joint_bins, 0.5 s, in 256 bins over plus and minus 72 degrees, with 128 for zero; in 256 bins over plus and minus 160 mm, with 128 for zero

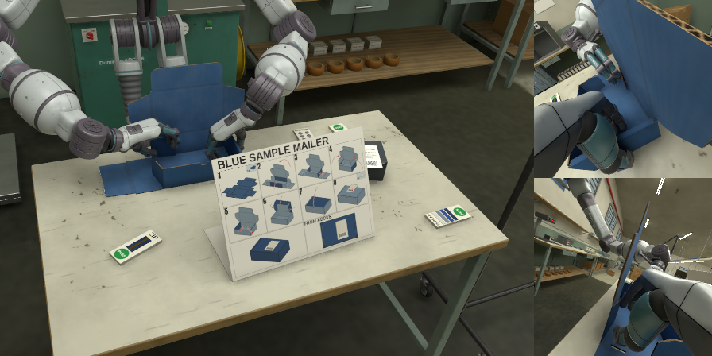R joints 60 44 -68 79 134 -66 -84, 594 -109 54, -26 48 -84, -1 87 50, 41, tips 23 31 151, 29 90 153, 6 95 153. L joints 55 30 -50 86 74 -79 -50, 642 85 27, -11 12 -99, -1 99 12, 43, tips 22 -26 153, 30 -90 154, 6 -89 154. Torso joints 532. Base. Camera 1907 -372 1019, -71 33 -62, 37 93 8

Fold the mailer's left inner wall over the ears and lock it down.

131 138 133 131 124 135 123 103 126 113 132 129 135 130 127 130 129 128 128 128 127 128 128 128 113 128 129 128 128 128 128 127 127 127 129 128 128 128
